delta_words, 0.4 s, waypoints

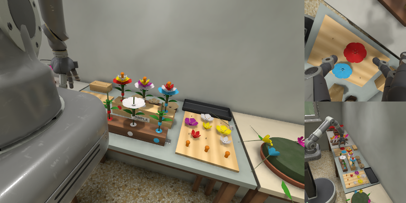R -413 358 703, 0 100 2, -27 -2 96, 106, tips 0 -65 176, 30 124 157, 0 64 178, -30 122 159. Base. Camera 451, 4 49 87, 100 -8 0

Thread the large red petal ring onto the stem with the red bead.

R right 1 down 55 away 5 cw 1 close 1t500500500i500500500m500500501r500503497 B500500500
